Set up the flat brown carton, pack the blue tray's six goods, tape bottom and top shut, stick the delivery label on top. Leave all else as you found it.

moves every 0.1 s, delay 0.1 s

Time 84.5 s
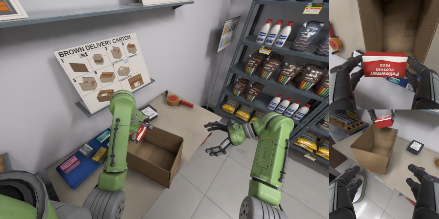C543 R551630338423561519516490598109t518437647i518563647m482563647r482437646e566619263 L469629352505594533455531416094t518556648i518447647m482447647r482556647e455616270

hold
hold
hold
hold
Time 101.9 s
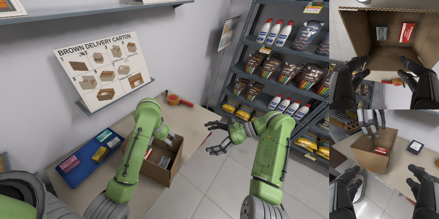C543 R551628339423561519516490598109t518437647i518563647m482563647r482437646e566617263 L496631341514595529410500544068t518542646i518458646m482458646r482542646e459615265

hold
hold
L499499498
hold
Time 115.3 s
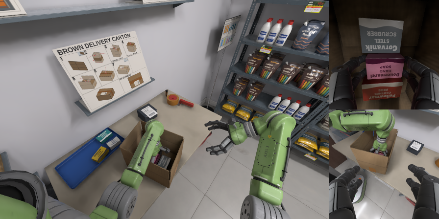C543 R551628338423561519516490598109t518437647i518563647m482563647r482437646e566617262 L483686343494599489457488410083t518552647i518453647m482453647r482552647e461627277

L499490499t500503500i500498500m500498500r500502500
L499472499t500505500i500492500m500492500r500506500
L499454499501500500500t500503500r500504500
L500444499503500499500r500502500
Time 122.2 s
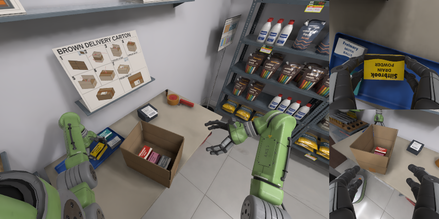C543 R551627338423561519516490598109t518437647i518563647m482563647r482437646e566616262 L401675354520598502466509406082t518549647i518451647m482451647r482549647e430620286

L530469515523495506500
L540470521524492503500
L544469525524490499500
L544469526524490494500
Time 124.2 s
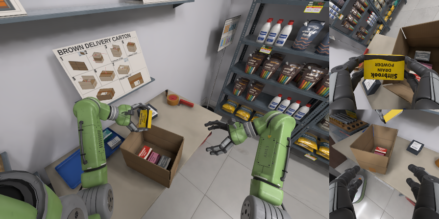C543 R551628338423561519516490598109t518437647i518563647m482563647r482437646e566616262 L480621358569566530485553417082t518550647i518451647m482451647r482549647e449618273

L544519456492508524500e520500489
L539517451493505526500e519500484
L528512459495503521500
L513506478498502511500
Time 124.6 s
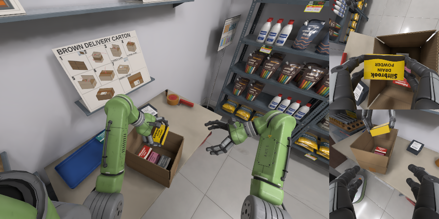C543 R551627338423561519516490598109t518437647i518563647m482563647r482437646e565616262 L497629339544588517461536415082t518550647i518451647m482451647r482549647e456618266

L502502494
hold
hold
hold
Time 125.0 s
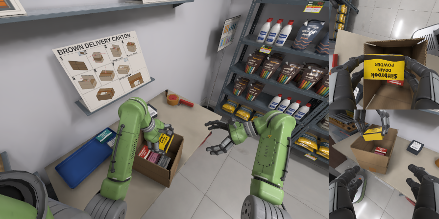C543 R551627338423561519516490598109t518437647i518563647m482563647r482437646e566616262 L499630337539591515458532415082t518549647i518451647m482451647r482549647e457617266

hold
L499500498
L499500498
hold
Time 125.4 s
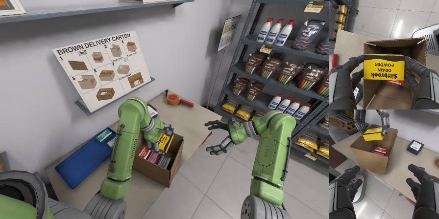C543 R551627338423561519516490598109t518437647i518563647m482563647r482437646e565616262 L498630337539591515458532415082t518550647i518451647m482451647r482549647e456617266

hold
L499515499493499503500
L500532500487499506500
L500541500485499508500
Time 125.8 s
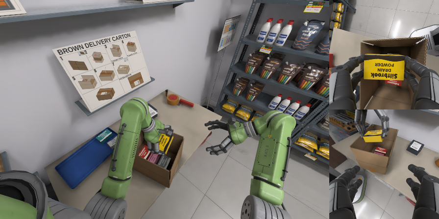C543 R551627338423561519516490598109t518437647i518563647m482563647r482437646e566616263 L498637337535593507458522412082t518549647i518451647m482451647r482549647e457616268

L500542500486499508500
L500544500488499507500
L500546500491500505500
L500547499495500503500
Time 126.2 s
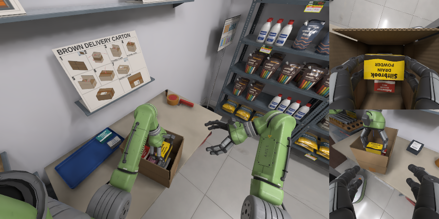C543 R551627338423561519516490598109t518437647i518563647m482563647r482437646e565616262 L498656336525596490457502410082t518549647i518451647m482451647r482549647e459618273

L499547498
L499542499
L499535499e498514496
L499526499
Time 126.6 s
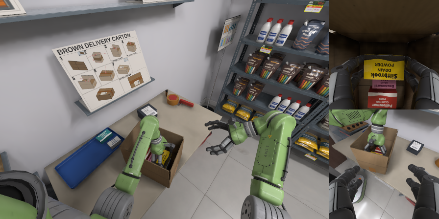C543 R551628338423561519516490598109t518437647i518563647m482563647r482437646e565616262 L498674336524596488457499410082t518549647i518451647m482451647r482549647e459627272

L499520499
L500511499
L500503499
L499501499500500500500
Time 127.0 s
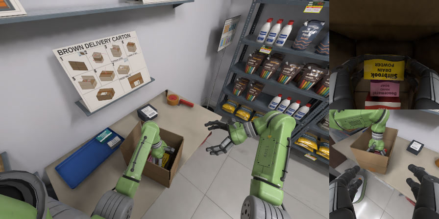C543 R551628338423561519516490598109t518437647i518563647m482563647r482437646e566616262 L498679337524596488457500410082t518550647i518451647m482451647r482549647e459629271

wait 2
L500502498t500487500i500520499m500521499r500478499
Lt500496500i500507500m500507500r500493500
Lt500501500i500499500m500499500r500501500
L499500499t500501500i500499500m500499500r500501500
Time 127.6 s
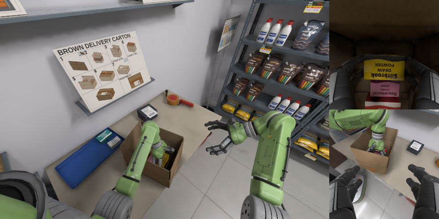C543 R551628338423561519516490598109t518437647i518563647m482563647r482437646e566616262 L498680337525596488457500410085t518551647i518450647m482450647r482550647e459629271

L499497499t500501500i500498500m500498500r500501500
L500491499t500502500i500498500m500498500r500502500
L500472499t500506500i500495500m500495500r500505500
L500454498t500505500i500495500m500495500r500505500
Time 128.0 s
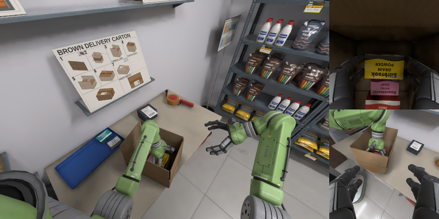C543 R551628338423561519516490598109t518437647i518563647m482563647r482437646e565616262 L498675336524596488457500410091t518554647i518447647m482447647r482553647e459627271

L499445498501500499500t500503500m500497500
L499444498502500498500
L499444499506500497500
Re500499501 L499446499511500495500e497490494
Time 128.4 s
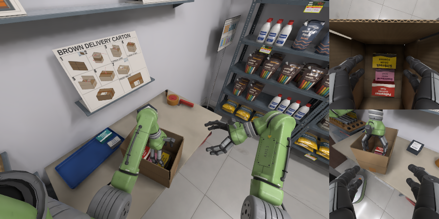C543 R551628338423561519516490598109t518437647i518563647m482563647r482437646e565616262 L498652336527596493458505410097t518557647i518444647m482444647r482556647e459616271

L497451500514501493500
L494456504516502492500
L487460517517505494500
L479465530517508496500
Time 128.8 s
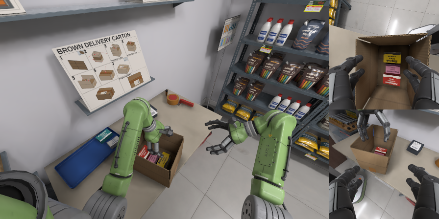C543 R551627338423561519516490598109t518437647i518563647m482563647r482437646e565615263 L496632340537592514456530415097t518557647i518444647m482444647r482556647e457615268

L469474542516511500500
L461482548514512504500
L455489549512511507500
L452493546511509509500
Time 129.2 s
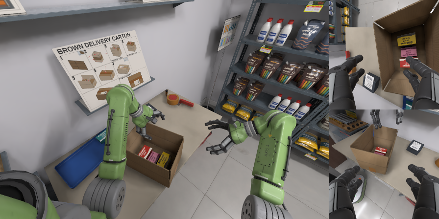C543 R551627338423561519516490598109t518437647i518563647m482563647r482437646e565615262 L481624359537589525442543431097t518557647i518444647m482444647r482556647e454613281

L449499543509505510500e488495528
L447505539508500511500
L447514534507495511500
L447523527507490511500
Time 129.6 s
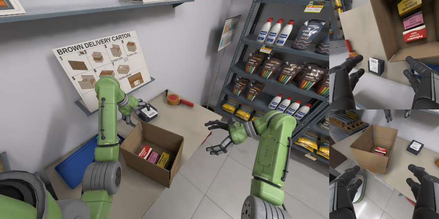C543 R551627338423561519516490598109t518437647i518563647m482563647r482437646e566615262 L460627377525591534435542437097t518557647i518444647m482444647r482556647e449613292

L448534515507486511500
L449541503507484511500
L452545490503488512500
L454546482498493513500
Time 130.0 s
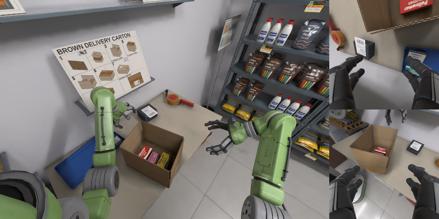C543 R551627338423561519516490598109t518437647i518563647m482563647r482437646e566615262 L438642380505590543441537428097t518557647i518444647m482444647r482556647e446624287

L457549479492499513500
L460552481486504514500
L465557486483506515500
L470555491484506516500
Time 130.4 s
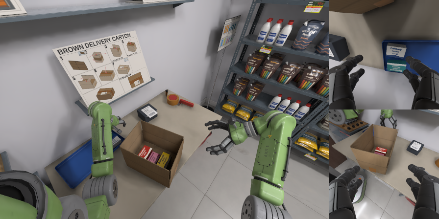C543 R551627338423561519516490598109t518437647i518563647m482563647r482437646e566615262 L421664374488595528433513427097t518557647i518444647m482444647r482556647e444630286

L482536495489504511500
L494514497
hold
hold
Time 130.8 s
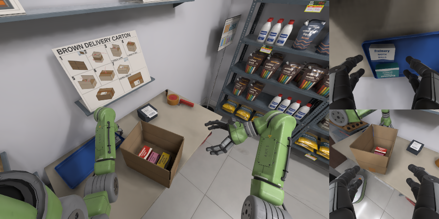C543 R551627338423561519516490598109t518437647i518563647m482563647r482437646e566615261 L416673372480596519430499429097t518557647i518444647m482444647r482556647e444631287

hold
hold
hold
L501499500
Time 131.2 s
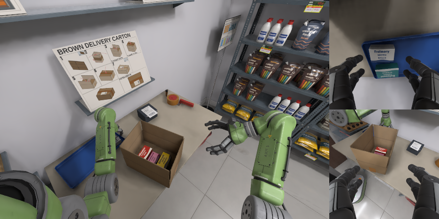C543 R551627338423561519516490598109t518437647i518563647m482563647r482437646e566615262 L416673372480596519430499429097t518557647i518444647m482444647r482556647e444631287

hold
hold
hold
L499511500501498500500t500496500i500502500m500502500r500498500e500496498
L499523502t500494500i500504500m500504500r500495500e500499499
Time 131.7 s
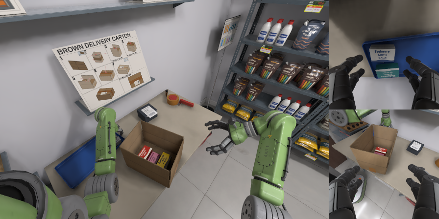C543 R551627338423561519516490598109t518437647i518563647m482563647r482437646e566615262 L416673373480596519430500428097t518557647i518444647m482444647r482556647e444631287

L499526502500498500500m500504500
L500523501t500498500i500504500m500504500
L500519500t500492500i500514500m500514500r500486500
L500518498t501500500i500501500m500501500r500499500
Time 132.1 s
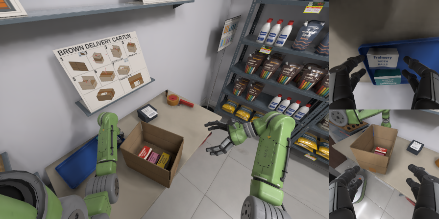C543 R551628338423561519516490598109t518437647i518563647m482563647r482437646e566616262 L416684374479596518432500427087t518551647i518449647m482449647r482552647e444633286

L500510498t500496500i500509500m500508500r500491500
Lt500504500i500494500m500494500r500506500
L500499499
hold
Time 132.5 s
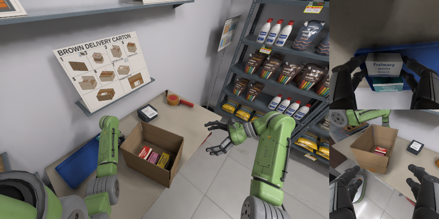C543 R551628338423561519516490598109t518437647i518563647m482563647r482437646e566616262 L416688373479596519432500427081t518549647i518453647m482453647r482547647e444634286

Lt500496500i500503500m500503500r500497500
Lt500493500i500510500m500508500r500491500
Lm500509500r500490500
Li500504500m500504500r500496500
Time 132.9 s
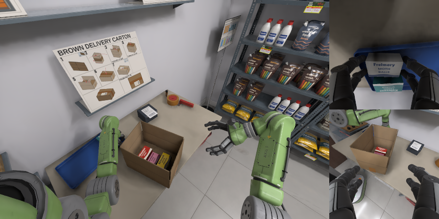C543 R551628338423561519516490598109t518437647i518563647m482563647r482437646e566616262 L416688373479596519432500427075t518546647i518455647m482455647r482545647e444634286

Lt500503500i500501500m500501500r500499500
Lt500492499i500516498m500516498r500484498
Lt500480498i500531494m500531494r500468494
Lt500473495i500540489m500540489r500458489
Lt500476496i500536491m500536491r500461491
Lt500479497i500532493m500532493r500466493
L500496499t500483497i500529494m500529494r500470494
L501486499500499499500t500485498i500526495m500526495r500473495
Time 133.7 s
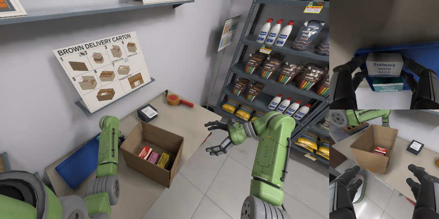C543 R551628338423561519516490598109t518437647i518563647m482563647r482437646e566616262 L416688373479596519432500427070t518544647i518458647m482458646r482544647e444634286

L502472499t500486498i500524496m500524496r500475496
L505456498501499499500t500487499i500522497m500522497r500476497
L510444496501499500500
L518437496501498501500i500521497m500521497r500477497
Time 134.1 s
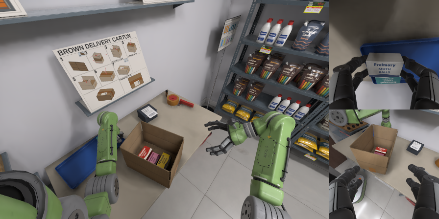C543 R551628338423561519516490598109t518437647i518563647m482563647r482437646e566616261 L417675373480596520433501426071t518544646i518458647m482458647r482544647e445630286

L527436497501497503500t500488499
Re500499501 L536439502502496505500e515481513
L542443508504496506500
L547447513506495507500
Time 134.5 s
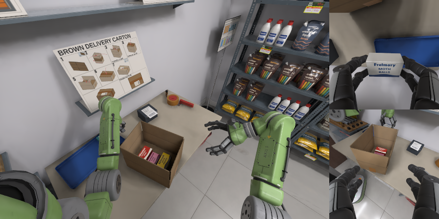C543 R551628338423561519516490598109t518437647i518563647m482563647r482437646e566615262 L429650373474594522436500423071t518545646i518458647m482458647r482544647e451622290

L551452513508494508500
L556457504513493507500
L558464491517492503500
L556473474518492497500
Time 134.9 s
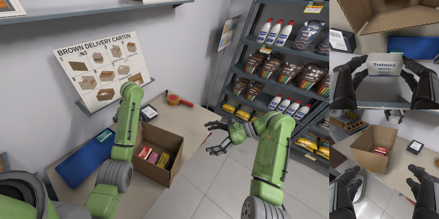C544 R551628338423561519516490598109t518437647i518563647m482563647r482437646e565615261 L450631376462587533443506418071t518545646i518458647m482458647r482544647e462617290

L553483461516493492500
L547496451510495487500e504508460
L541505446503497484500e495504459
L536512443497499483500
